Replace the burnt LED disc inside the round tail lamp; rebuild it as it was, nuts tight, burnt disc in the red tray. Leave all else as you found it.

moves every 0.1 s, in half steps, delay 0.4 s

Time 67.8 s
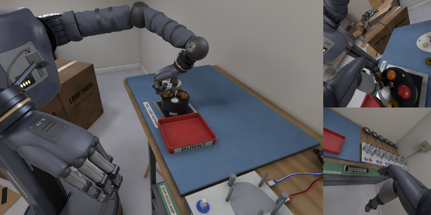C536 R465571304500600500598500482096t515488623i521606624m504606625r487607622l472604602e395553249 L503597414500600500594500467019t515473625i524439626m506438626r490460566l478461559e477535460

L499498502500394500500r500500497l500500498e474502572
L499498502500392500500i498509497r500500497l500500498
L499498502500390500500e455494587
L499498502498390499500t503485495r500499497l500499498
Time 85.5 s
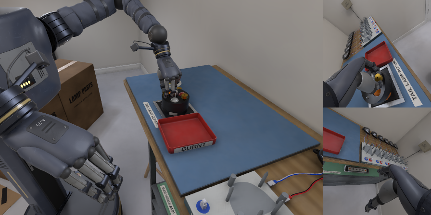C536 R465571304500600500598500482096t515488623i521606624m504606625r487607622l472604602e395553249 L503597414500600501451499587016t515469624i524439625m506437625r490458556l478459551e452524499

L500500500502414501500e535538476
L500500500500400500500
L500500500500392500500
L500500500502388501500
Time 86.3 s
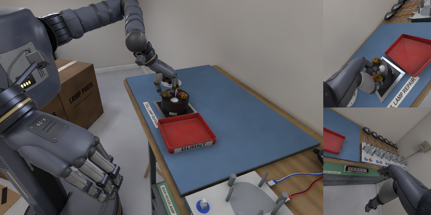C536 R465571304500600500598500482096t515488623i521606624m504606625r487607622l472604602e395554249 L503597414500600499401500486016t515469624i524439625m507438625r490458556l478459551e461531491

L498500499501388503500e519452408
L498500499502398501500e510458424
L500500500500420500500e505478451
L500500500500444500500
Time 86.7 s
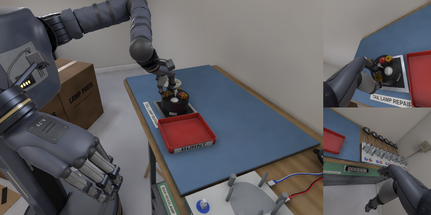C536 R465571304500600500598500482096t515488623i521606624m504606625r487607622l472604602e395553249 L503597414500600499442500418016t515469624i524439625m506437625r490458556l478459551e473528471

L500500500500472500500
hold
hold
Lt503485496i499508498r500499500
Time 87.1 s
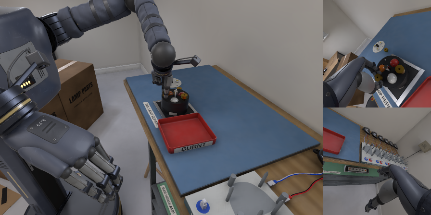C536 R465571304500600500598500482096t515488623i521606624m504606625r487607622l472604602e395553249 L503597414500600500506500400016t515469624i524439625m506437625r490458556l478459551e475520456

L498500499499504502500t501493498i500503499m500504499
L498500499500518500500t500501500i500499500m500499500r500501500
L500500500500536500500t499502500i499498500m500498500r500501500
L500500500500566500500t499503500i499498500m500497500e489480521
L500500500500592500500t499503500i500497500m500497500
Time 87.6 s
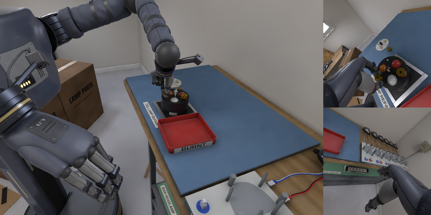C536 R465571304500600500598500482096t515488623i521606624m504606625r487607622l472604602e395553249 L503597414500600500513500401016t515469624i524439625m506437625r490458556l478459551e476521455

L499498502498606499500
L497500501498608499500t500501500e471482568
L497500501500608500500i500498500m500499500r500501502l500501502
L499500502500608500500r500501504l500501503
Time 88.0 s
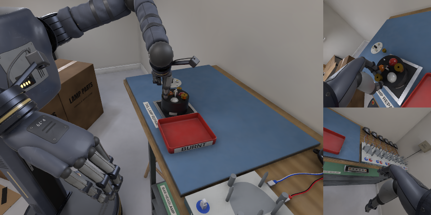C536 R465571304500600500598500482096t515488623i521606624m504606625r487607622l472604602e395553249 L503597414500600500485500401022t515472624i523436626m506435625r490458556l478459551e474519457

L500500500500608500500l501502506e453528607
L499500502500608500500r500501506
L502500501498606499500l501501504
L503502499498602499500m501496501r500500503
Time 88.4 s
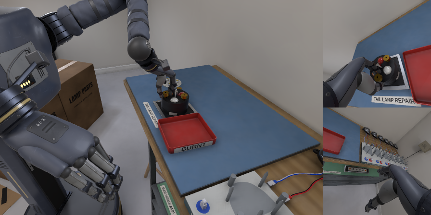C536 R465571304500600500598500482096t515488623i521606624m504606625r487607622l472604602e395553249 L503597414499600500419500441026t515474624i524433626m506433625r490459557l478459551e469516471

L503502499500588500500m500498500r500500502e459512549
L502500501500574500500l500500501
L502498501497566501500m500501500l500500501
L502498501497564501500m500501500r500500501
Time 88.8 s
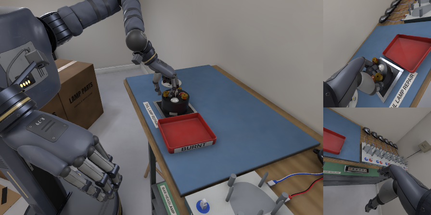C536 R465571305500600500598500482096t515488623i521606624m504606625r487607622l472604602e395553249 L503597414500600501401499517026t515474624i524432626m506433625r490460563l479461557e458522492

L504500502500564500500e498532512
L504500502501564498500e506556510
L502500501500564500500e510562507
L500500500500574500500e522566493
